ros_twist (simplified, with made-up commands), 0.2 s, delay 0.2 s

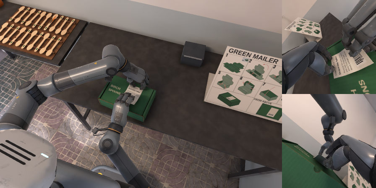R 487 -5 895, 86 -7 -50, 50 3 86, 21, tips 17 26 123, 25 63 125, 6 64 125, -14 60 120. L 584 -29 872, 6 -3 -100, -10 99 -4, 21, tips 17 -28 123, 25 -65 124, 6 -66 124, -14 -68 121. Base. Camera 144 -185 1659, 45 14 -88, 31 -95 0

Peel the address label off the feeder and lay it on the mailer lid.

right_twist: {linear: {x: 0.000, y: 0.000, z: 0.000}, angular: {x: 0.00, y: 0.00, z: 0.00}}
right_gripper: {position: 0.027}
right_thumb: {thumb_x: -0.003, thumb_y: 0.006, thumb_z: 0.001}
right_index: {index_x: 0.000, index_y: 0.000, index_z: 0.000}
right_middle: {middle_x: 0.000, middle_y: 0.000, middle_z: 0.000}
right_ring: {ring_x: 0.000, ring_y: 0.000, ring_z: 0.000}
left_twist: {linear: {x: 0.000, y: 0.000, z: 0.000}, angular: {x: 0.00, y: 0.00, z: 0.00}}
left_gripper: {position: 0.025}
left_thumb: {thumb_x: 0.002, thumb_y: 0.005, thumb_z: 0.002}
left_index: {index_x: 0.000, index_y: 0.000, index_z: 0.000}
left_middle: {middle_x: 0.000, middle_y: 0.000, middle_z: 0.000}
left_ring: {ring_x: 0.000, ring_y: 0.000, ring_z: 0.000}
cmd_vel: {linear: {x: 0.000, y: 0.000}, angular: {z: 0.00}}
